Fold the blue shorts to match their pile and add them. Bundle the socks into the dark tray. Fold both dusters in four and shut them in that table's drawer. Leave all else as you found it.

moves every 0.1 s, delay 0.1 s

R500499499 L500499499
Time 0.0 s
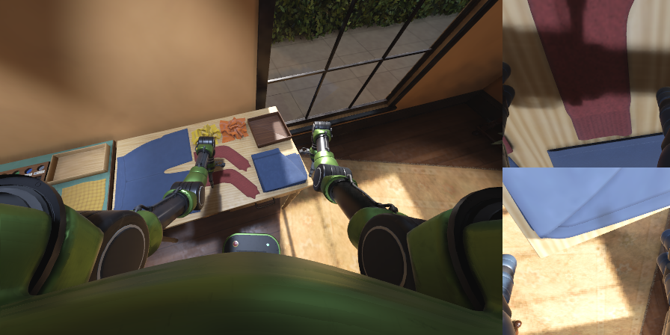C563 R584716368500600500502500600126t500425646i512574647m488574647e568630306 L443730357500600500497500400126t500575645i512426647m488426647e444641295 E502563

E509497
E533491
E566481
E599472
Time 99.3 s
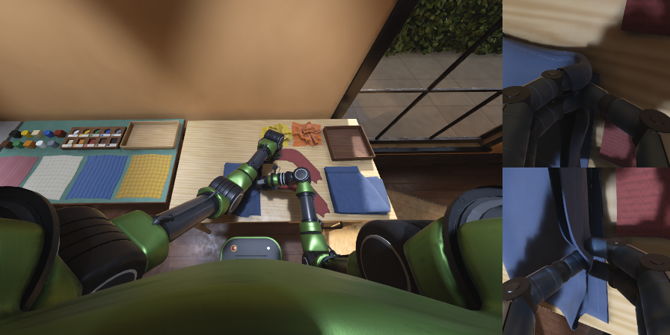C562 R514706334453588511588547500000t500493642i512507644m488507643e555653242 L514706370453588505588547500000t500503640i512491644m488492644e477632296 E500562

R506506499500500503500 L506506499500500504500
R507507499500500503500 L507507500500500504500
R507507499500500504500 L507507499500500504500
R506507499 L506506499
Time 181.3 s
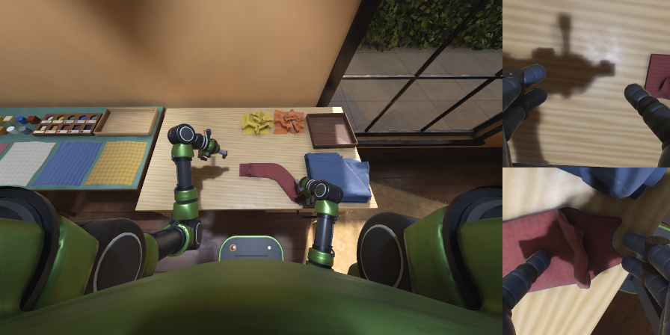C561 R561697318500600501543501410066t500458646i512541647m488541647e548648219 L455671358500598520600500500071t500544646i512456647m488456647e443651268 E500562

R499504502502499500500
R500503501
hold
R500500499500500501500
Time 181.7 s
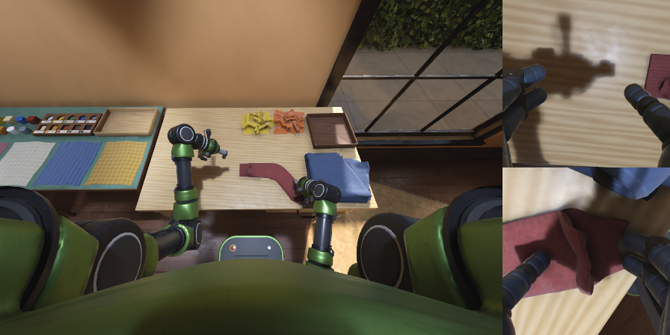C561 R560699319500600502544502410067t500458646i512541647m488541647e548648219 L455671358500598520600500500071t500544646i512456647m488456647e443651268 E500562

Rm500501500
hold
Rt500499500
R500500500t500502500i500498500m500498500
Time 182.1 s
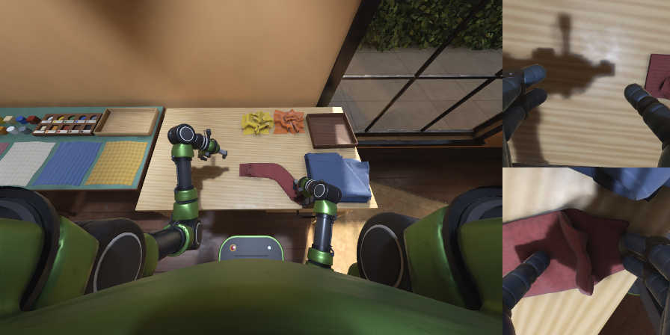C561 R560699319499600502544502410067t500458646i512541647m488542647e548648219 L455671358500598520600500500071t500544646i512456647m488456647e443651268 E500562

R499500500t500506499i500495499m500495499
R499500501t500501500i500499500m500499500
R499500501t500505499i500496499m500496499
R499500501t500503500i500497500m500497500
R499500501t500504500m500497500
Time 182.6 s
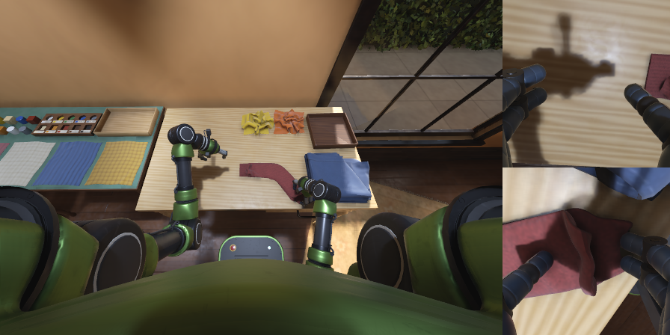C561 R560699320499600502544502410060t500462645i512538646m488538646e548648219 L455671358500598520600500500071t500544646i512456647m488456647e443651268 E500562

R499500501i500497500m500497500
R499500501t500503500
R499500501t500506499i500496500m500495500
R499500501t500501500i500499500m500500501
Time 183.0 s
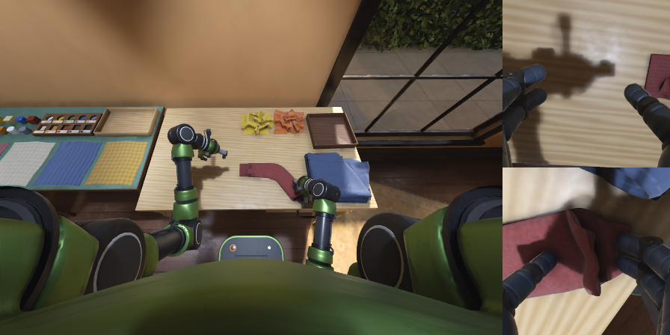C561 R559699321499600502544502410053t500465645i512535646m488535646e548648220 L455671358500598520600500500071t500544646i512456647m488456647e443651268 E500562

R499500501t500504500i500497500m500497500
R499500501i500497500m500497500
R499500501t500504500i500495500m500495500
R499500501t500504500i500495500m500495500
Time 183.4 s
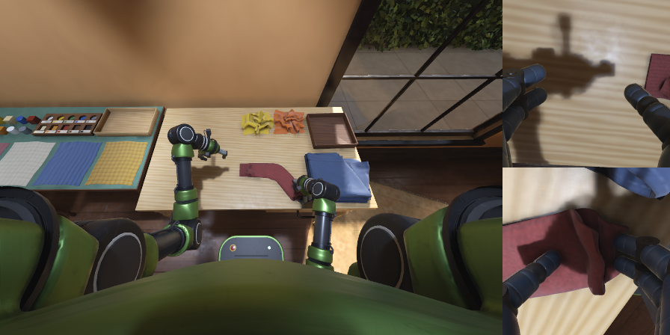C561 R559699321499600502544502410047t500469645i512532646m488532646e549649220 L455671358500598520600500500071t500544646i512456647m488456647e443651268 E500562

R499500501t500504500i500495500m500495500
R499500501t500504500i500495500m500495500
R499500501t500504500i500495500m500495500
R500500501t500504500i500496500m500495500
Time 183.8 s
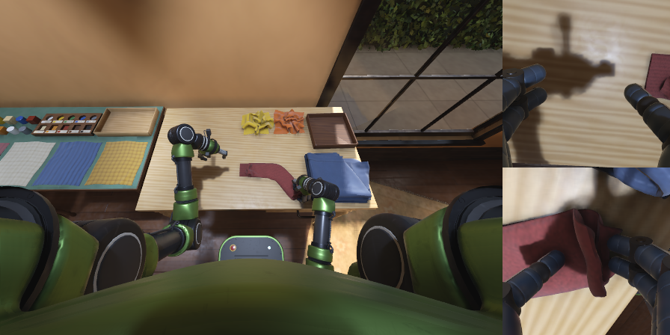C561 R559699322499600502544502410037t500472645i512526646m488527646e549649221 L455671358500598520600500500071t500544646i512456647m488456647e443651268 E500562

R500500502t500504500i500495500m500495500
Rt500504500m500496500
R499500501t500504500i500496500m500495500
R499500501t500504500i500497500
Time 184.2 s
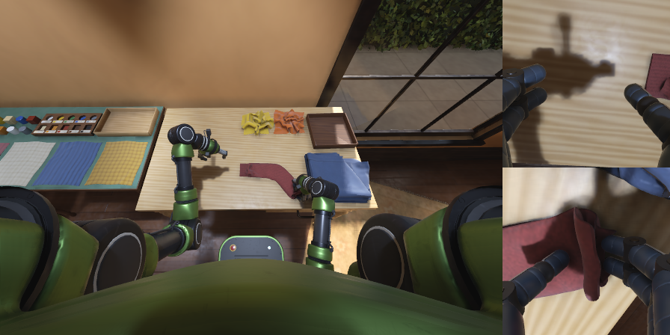C561 R558699323499600502544502410028t500476645i512521646m488522646e549649221 L455671358500598520600500500071t500544646i512456647m488456647e443651268 E500562

R499500501499500499500t500504500i500495500m500495500
R499500501t500504500
R499500501t500504500i500495500m500495500
R499501501t500504500
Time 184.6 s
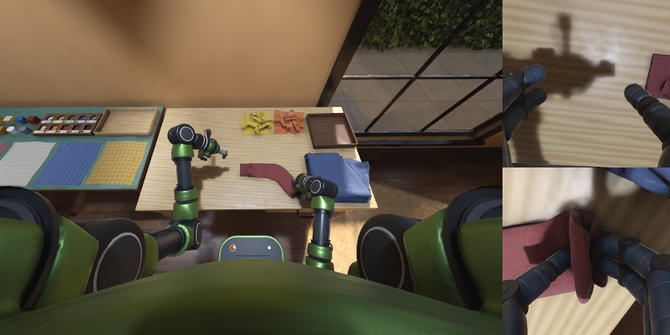C561 R558699323500600501544502410020t500480645i512517646m488518647e550649222 L455671358500598520600500500071t500544646i512456647m488456647e443651268 E500562

R499501501t500504500i500495500m500495500
R499501501t500504500i500495500m500495500
R499500501t500505500i500495500m500495500
R499500502i500495500m500495500
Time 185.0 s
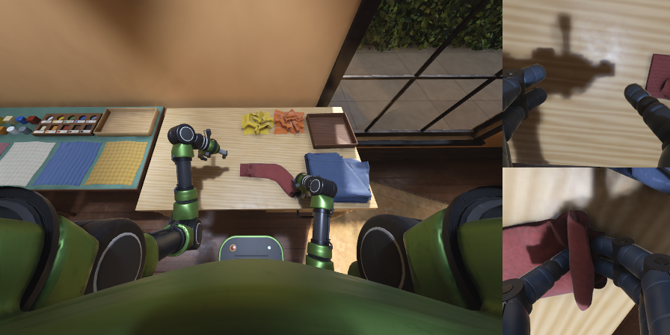C561 R558699324499600501544501410012t500484645i512512647m488513647e550649223 L455671358500598520600500500071t500544646i512456647m488456647e443651268 E500562

R499501502t500505500i500495500m500495500
R499501502t500505500i500495500m500494500
Rt500505500i500494500m500494500
Rt500505499i500494499m500493499
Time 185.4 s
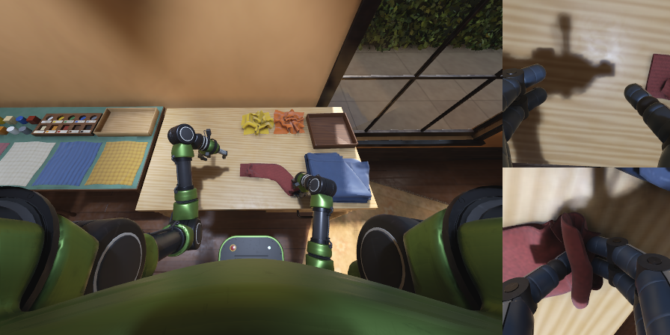C561 R557699325500600501544501410005t500487646i512508647m488509648e551650224 L455671358500598520600500500071t500544646i512456647m488456647e443651268 E500562

Rt500501500i500493499m500492499
Rt500504499i500496498m500495498
Rt500508497i500493497m500492497
Rt500513495i500490495m500490495
Rt500514494i500489495m500488495
hold
hold
Rm500489495
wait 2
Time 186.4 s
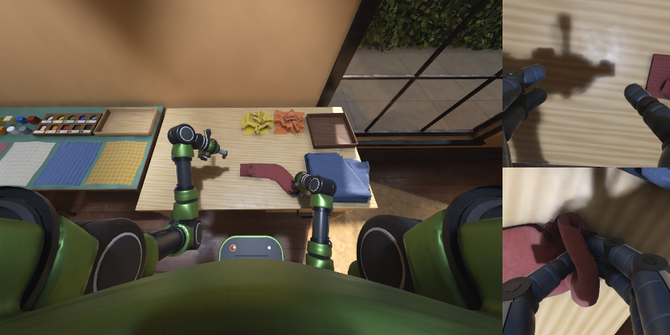C561 R557699325499600501544501410001t500488646i512506647m488507648e551650224 L455671358500598520600500500071t500544646i512456647m488456647e443651268 E500562

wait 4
R500497500
R499491500
R498484502499499499500
R497478503499498499500
R496476505499496500500
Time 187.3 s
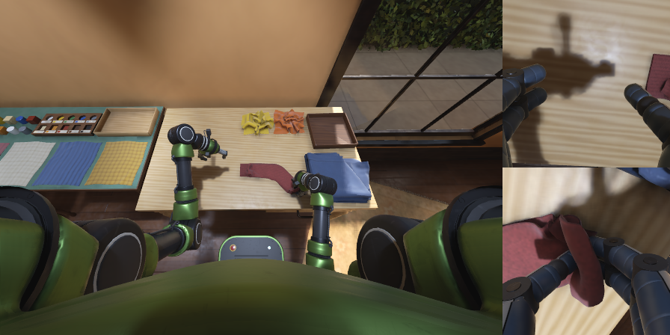C561 R557696326500600501544501410001t500489646i512506647m488507648e551650224 L455671358500598520600500500071t500544646i512456647m488456647e443651268 E500562

R495476506499495500500
R493477509500495500500
R492478511500495500500
R492482511500495500500
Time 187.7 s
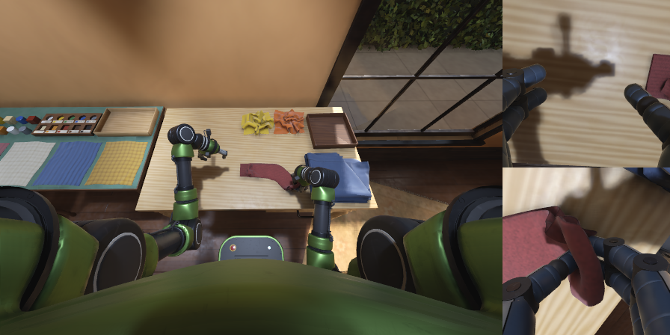C561 R555688328500600500549500413000t500489646i512506647m488507648e552651229 L455671358500598520600500500071t500544646i512456647m488456647e443651268 E500562

R493486509500496500500
R495491505
hold
hold
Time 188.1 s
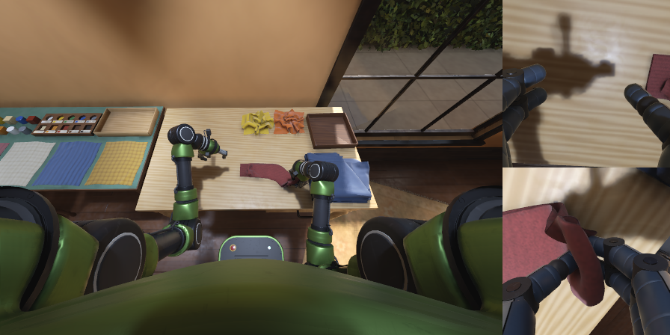C561 R553683331501600500553500415000t500489646i512506647m488507648e554652234 L455671358500598520600500500071t500544646i512456647m488456647e443651268 E500562

hold
R498496502500497500500
R495493506501495500500
R491487511502491500500
R488484514502488500500
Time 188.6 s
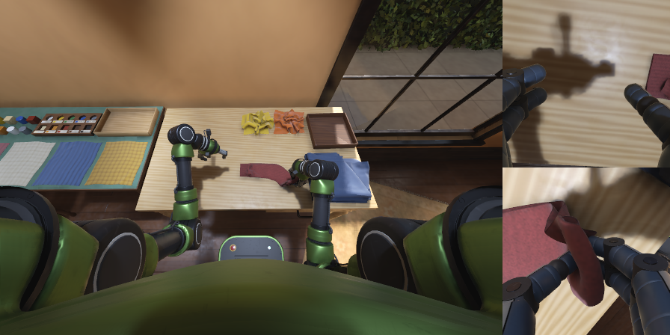C561 R552682332500600500555500416000t500489646i512506647m488507648e554652235 L455671358500598520600500500071t500544646i512456647m488456647e443651268 E500562

R486483516502486500500
R484484516502485500500
R483487516503485500500
R482490516503485500500
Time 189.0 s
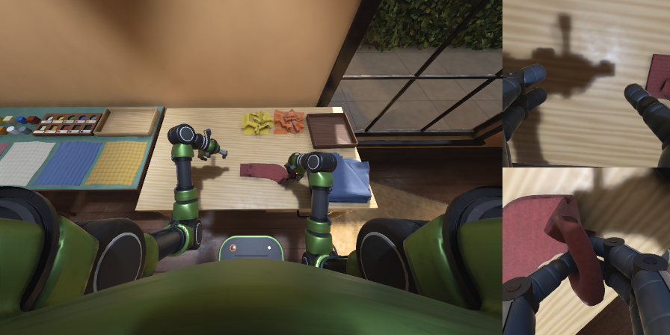C561 R547677338501600503567502426000t500489646i512506647m488506648e555653243 L455671358500598520600500500071t500544646i512456647m488456647e443651268 E500562

R481494516502484498500
R479497516501483496500
R478499516500483494500
R477499516500483494500
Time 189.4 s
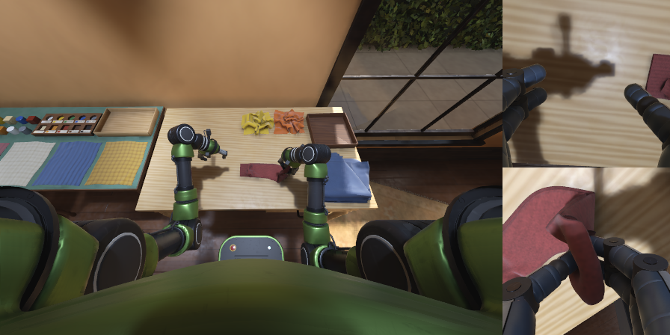C561 R541675343502600505580501440000t500489646i512506647m488506647e555653250 L455671358500598520600500500071t500544646i512456647m488456647e443651268 E500562

R476499516500482494500
R476499515500482494500
R475499514501482493500
R475499512501482493500
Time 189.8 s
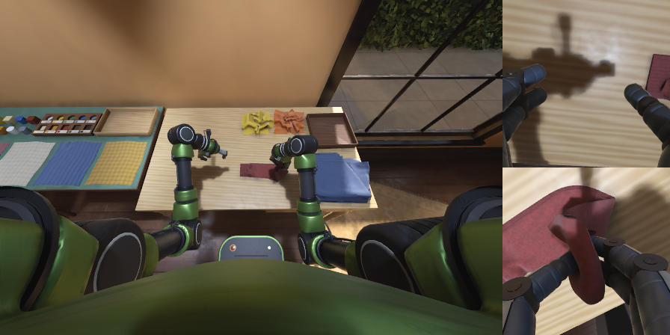C561 R533675349509599506591495458000t500489645i512506647m488506647e554652259 L455671358500598520600500500071t500544646i512456647m488456647e443651267 E500562

R476501510500484494500
R476503508499486494500
R476507507498488494500
R475510506498488494500
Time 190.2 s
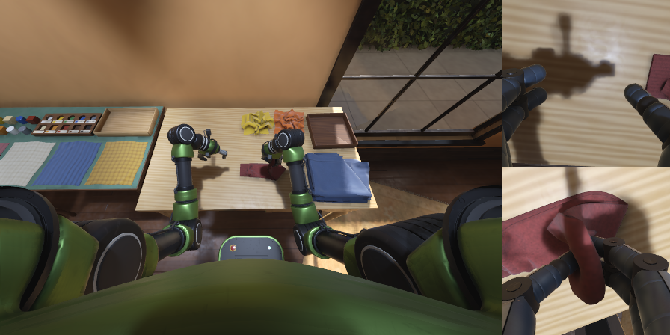C562 R525675353515598508596487476000t500490645i512506647m488506647e551651266 L455671358500598520600500500071t500544646i512456647m488456647e443651267 E500562

R476514506498488494500
R476516505498489494500
R477517503498489494500
R478518502498490494500
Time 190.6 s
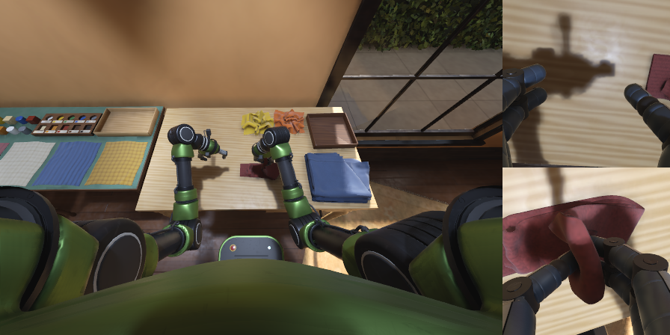C562 R516680356522597508597479491000t500490645i512506647m488506647e547649272 L455671358500598520600500500071t500544646i512456647m488456647e443651267 E500562

R480518501499493495500
R481519501499497496500
R482520500500499497500
R484521499500500497500
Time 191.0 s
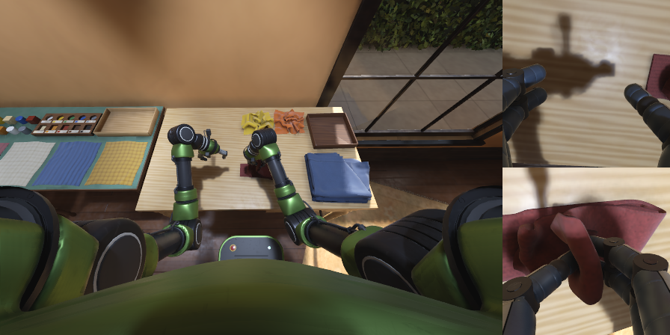C562 R509686357528596509596472500000t500490645i512506647m488506647e544648274 L455671358500598520600500500071t500544646i512456647m488456647e443651267 E500562

R487519499
R491515499500500499500
R495509499
hold
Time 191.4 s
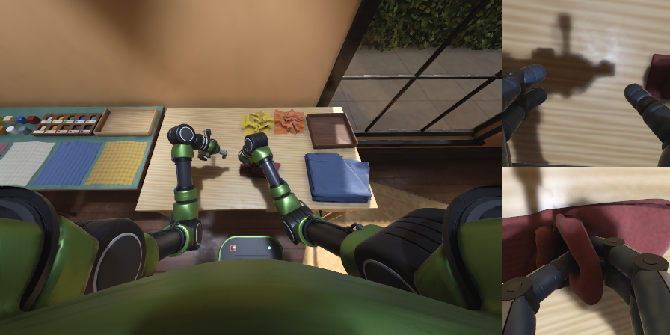C562 R504693357531595508595469500000t500490645i512506647m488506647e542648275 L455671358500598520600500500071t500544646i512456647m488456647e443651267 E500562

hold
hold
R500499499
R499499499t500508497i500493497m500494497
R498499499t500502499i500501498m500501498
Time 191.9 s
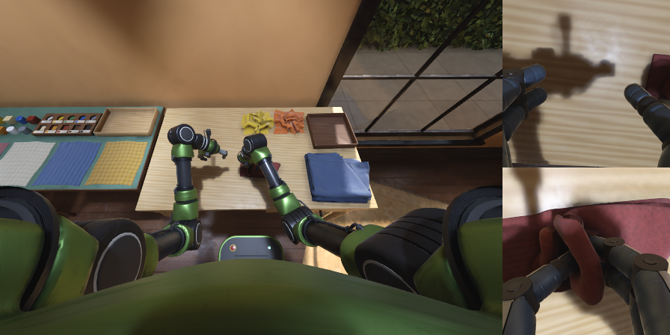C562 R504694357531595508595469500000t500490645i512506647m488506647e541648275 L455671358500598520600500500071t500544646i512456647m488456647e443651267 E500562

R497499500t500498500i500504499m500505499
R497498500t500493500i500509499m500509499
R497498499t500496501i500505500m500506500
R497498499t500491500i500509500m500509500
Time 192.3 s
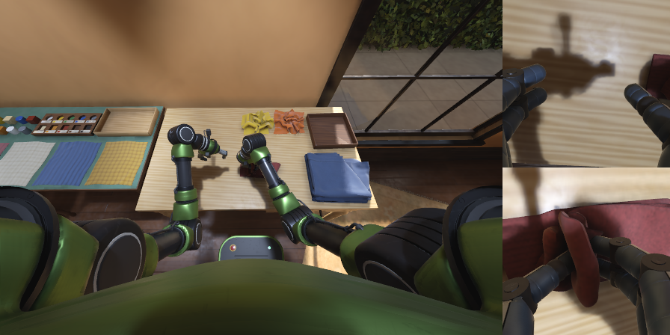C562 R503694357531595508595469500009t500486645i512512646m488512646e541648276 L455671358500598520600500500071t500544646i512456647m488456647e443651267 E500562

Rt500496500i500504500m500505500
R498498499t500493500i500507500m500507500
R497498499t500497500i500504500m500503500
R497498499t500494500i500506500m500506500
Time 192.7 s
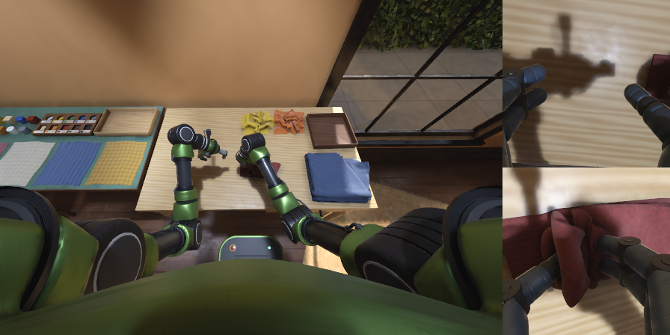C562 R502693357531595508595469500022t500480646i512519647m488519646e541647276 L455671358500598520600500500071t500544646i512456647m488456647e443651267 E500562

R497499499t500497500m500504500
R498499499t500495500i500505500m500505500
Rt500497500
hold
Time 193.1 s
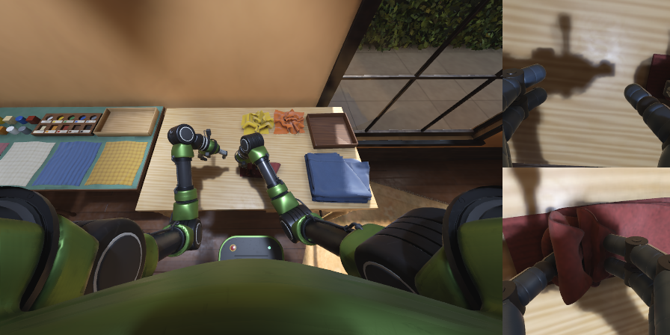C562 R501693357531595508595469500032t500475646i512524647m488524646e540647276 L455671358500598520600500500071t500544646i512456647m488456647e443651267 E500562

R500499499
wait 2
R499493499500500502500t500498500i500502500m500502500
R499485499500500504500t500496500i500504500m500504500
R499476499501500507500t500494500i500506500m500506500
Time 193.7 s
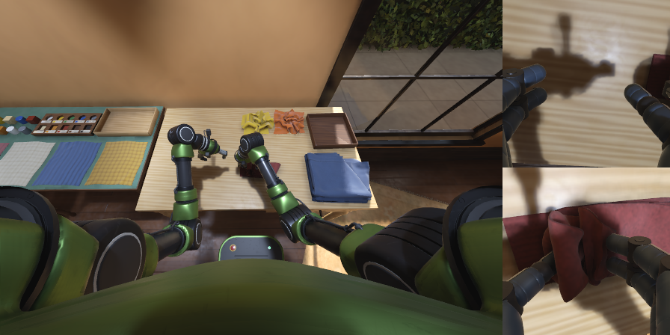C562 R500692357529595508596470500037t500473646i512526647m488526647e540647276 L455671358500598520600500500071t500544646i512456647m488456647e443651267 E500562

R500471499501500509500t500497500i500503500m500503500
R501473499501501510500t500495500i500506500m500506500
R503479499501502510500i500504500m500504500
R507485499501503508500t500494500i500505500m500506500
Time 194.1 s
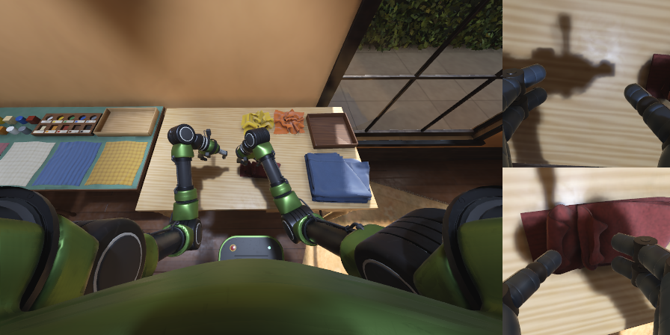C562 R500683357520598509598480499047t500467646i512532647m488531647e542648276 L455671358500598520600500500071t500544646i512456647m488456647e443651267 E500562

R512489499502504507500t500497500m500503500
R519491498502505507500t500495500i500505500m500505500
R525492498502506507500
R532493498502506506500t500495500i500505500m500505500
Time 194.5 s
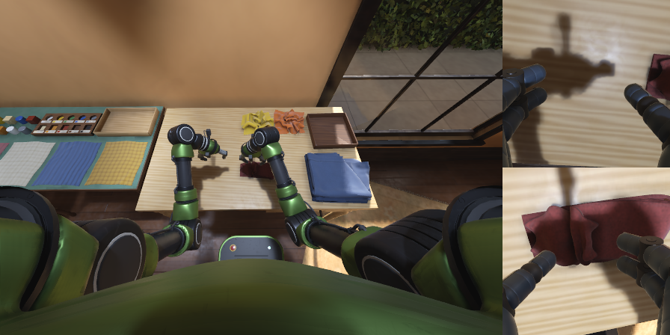C562 R504679356511599510599490494057t500462646i512536647m488536647e545649273 L455671358500598520600500500071t500544646i512456647m488456647e443651267 E500562

R537494497502506506500
R543495497502506506500t500496500i500504500m500504500
R546497497502505506500t500497500i500504500m500504500
R542498498502504505500t500497500m500503500
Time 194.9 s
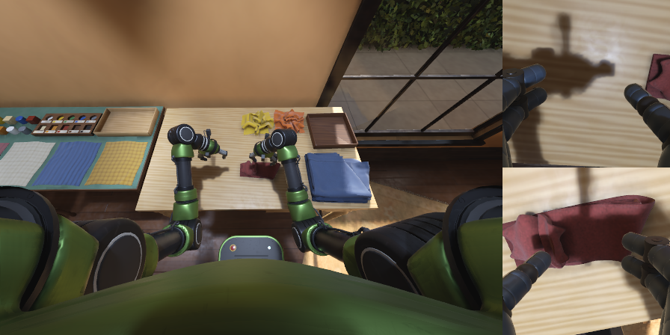C562 R517677356504599512599498487066t500458646i512541647m488541647e550650268 L455671358500598520600500500071t500544646i512456647m488456647e443651267 E500562

R534499498502503504500
R521499498501502502500
hold
hold
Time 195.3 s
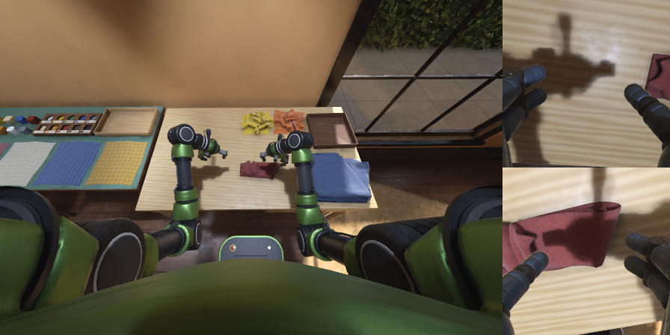C561 R527677356500599514599503483070t500456646i512543647m488543647e553651264 L455671358500598520600500500071t500544646i512456647m488456647e443651267 E500562

hold
R502502499499501500500t500501500i500499500m500499500
R504506499499503501500t500504500i500497500m500497500
R506512499498504503500t500503500
R508517499497505504500t500503500
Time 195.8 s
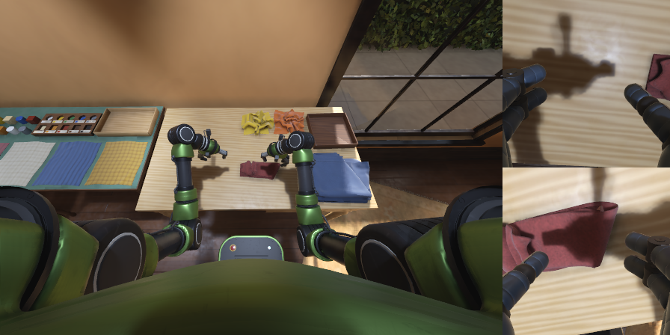C562 R528678356500599513598503482069t500457646i512542647m488542647e554651264 L455671358500598520600500500071t500544646i512456647m488456647e443651267 E500562

R508519500496505504500t500508499i500493500m500493500
R508520500496506504500t500505500i500495500m500495500
R506520499496506505500t500505500i500495500m500495500
R505520499496506505500t500502500i500498500m500498500
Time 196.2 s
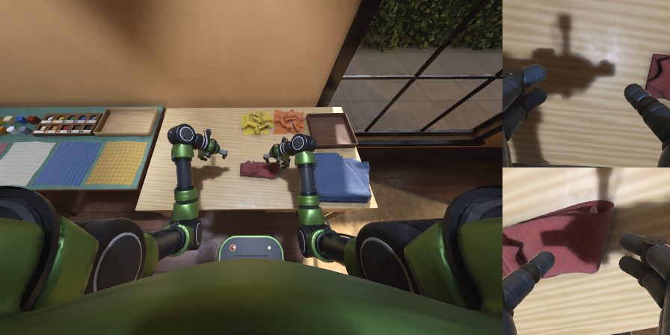C561 R530684356496600509597506476056t500463645i512537647m488537647e554652263 L455671358500598520600500500071t500544646i512456647m488456647e443651267 E500562

R504520499497505504500t500508499i500494499m500494499
R502521499t500502500i500498500m500499500
R501521499499502501500t500508499i500494499m500494499
R501520499t500498500i500499500m500499500
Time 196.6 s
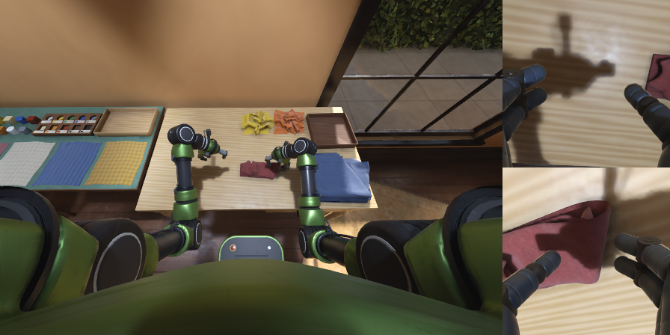C562 R532692356491599505595510470047t500469645i512532646m488532646e555652262 L455671358500598520600500500071t500544646i512456647m488456647e443651267 E500562

R500517499
R500513499m500501501
hold
R500503499
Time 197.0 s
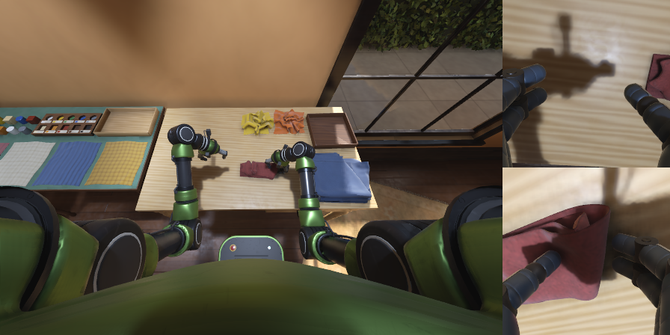C562 R532698356491599505595510469047t500468645i512531646m488531646e555652261 L455671358500598520600500500071t500544646i512456647m488456647e443651267 E500562

hold
Rt500499501
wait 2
R499500500t500502500i500499500m500498499
R498500500500500501500t500504499i500498500m500497499
Rt500509498i500494499m500493499
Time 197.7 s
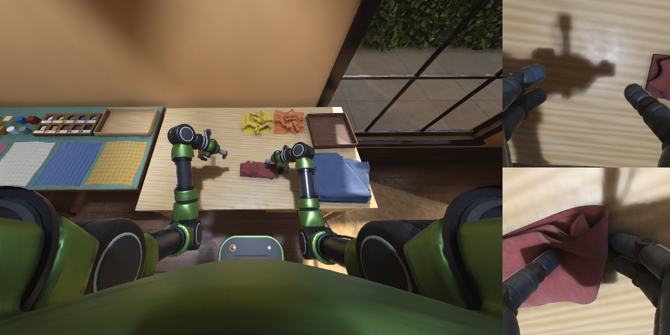C561 R532699356491599505595510469047t500467646i512531646m488532647e555652261 L455671358500598520600500500071t500544646i512456647m488456647e443651267 E500562

R498500500t500510498i500492499m500492499
R498500500501500501500t500502501i500498501m500498501
R497499500t500501500i500499500m500499500
Rt500507499i500494499m500494499
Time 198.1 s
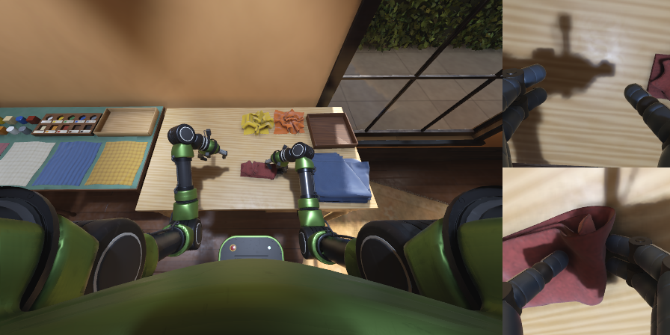C561 R531699356490599505594511469033t500475644i512525646m488525646e555652262 L455671358500598520600500500071t500544646i512456647m488456647e443651267 E500562

R498499500500500501500t500514496i500488497m500488497
R498500500500500501500t500514496i500488497m500488497
R498500500501500501500t500512496i500490498m500490498
R498500500501500502500t500508498i500493499m500493499
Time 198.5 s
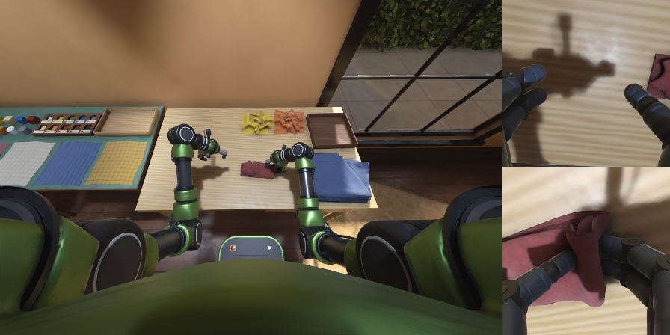C561 R530699356489599505594512469015t500485642i512517644m488517644e555652262 L455671358500598520600500500071t500544646i512456647m488456647e443651267 E500562

R497500500t500506499i500494499m500494499
R498500500501500502500t500505499i500494499m500494499
R497499500501500502500t500506499i500494499m500494499
R498499500501500502500t500506498i500494499
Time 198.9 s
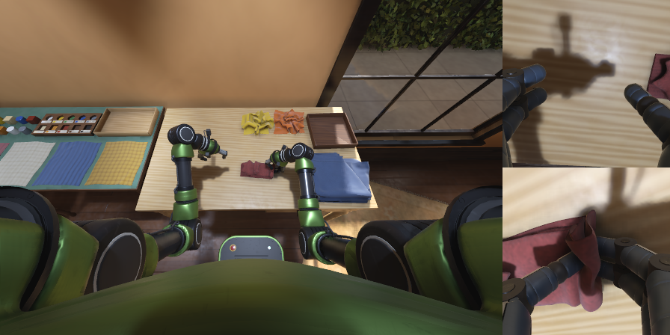C561 R529699357487599506594514469005t500491641i512513644m488512644e555652261 L455671358500598520600500500071t500544646i512456647m488456647e443651267 E500562

R498499500501500502500t500507498i500493498m500494498
R498500500t500508497i500492498m500493498
R497500500500500501500
R497500500
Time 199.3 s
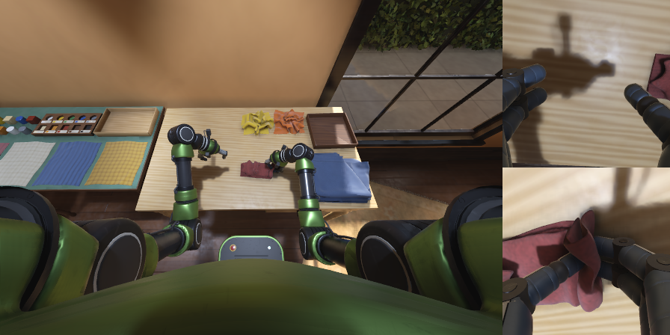C561 R529699357485599507594517469003t500491642i512512644m488511644e555652261 L455671358500598520600500500071t500544646i512456647m488456647e443651267 E500562

R497500500m500493498
R497500500
R497499500i500492497
Rt500509497m500493497
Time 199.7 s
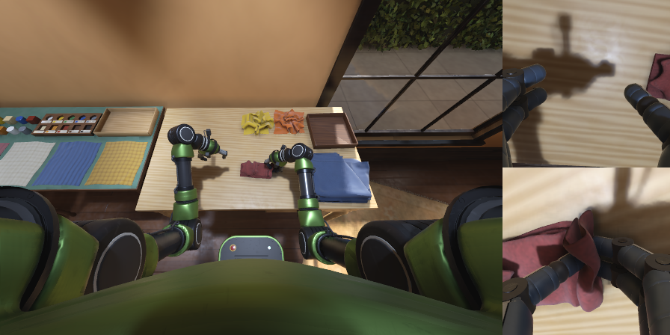C561 R528699357484599507594517469003t500491642i512511645m488510645e555652261 L455671358500598520600500500071t500544646i512456647m488456647e443651267 E500562

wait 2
Ri500491497m500492497
Rt500509496
hold
R500498499500500499500 L498498500
R499494499500499498500 L494496502
R498488499499498495500 L489494505
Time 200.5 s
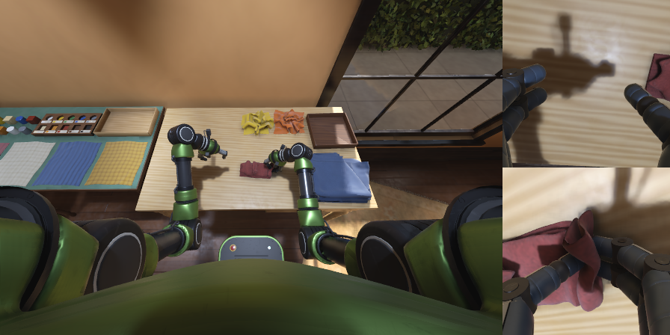C561 R527699357484599507594517469003t500491643i512511645m488510645e555652262 L455671358500598520600500500071t500544646i512456647m488456647e443651267 E500562

R496483500499498493500 L485492507
R494480500498497491500 L482490508
R492479499498497491500 L480489509
R490478499498497490500 L480490509
